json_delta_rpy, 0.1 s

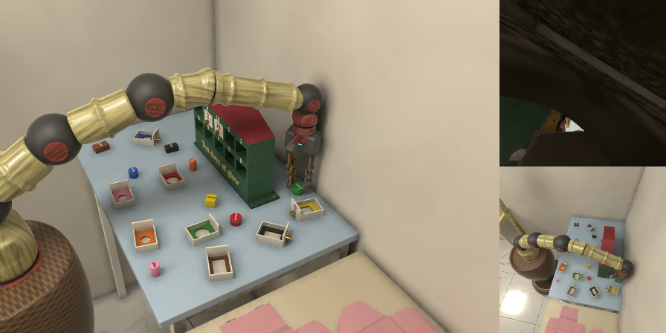R 767 -359 40, 0 0 -100, 25 -97 0, 36. Base. Camera -149 -967 881, 61 54 -59, 67 -74 1

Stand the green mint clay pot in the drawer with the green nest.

{"arm": {"position": {"x": -9.4, "y": -8.6, "z": 12.0}, "rotation": {"roll": 0.0, "pitch": 0.1, "yaw": -5.0}, "grip": 0.25}}
